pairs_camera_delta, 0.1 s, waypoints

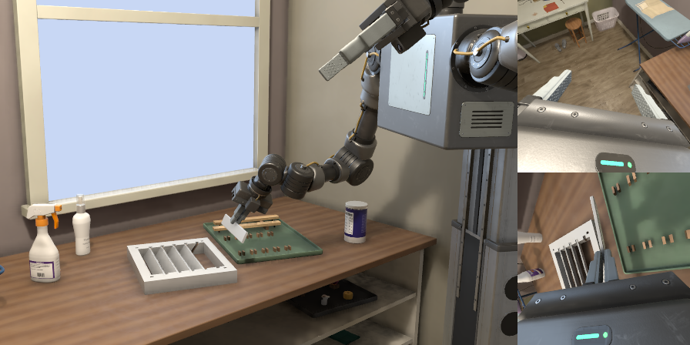R -68 143 1786, -51 72 46, 86 39 34, 5. L 107 -147 794, -77 63 -10, -11 2 99, 110. Base. Camera 630, 1 -98 -21

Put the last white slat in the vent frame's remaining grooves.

R: position x=-22 y=+6 z=-19 rotation rx=-1.3 ry=-2.6 rz=+3.3 grip=-5 | L: position x=+1 y=+0 z=-1 | base forward=+0 left=+0 turn_left=+0.0
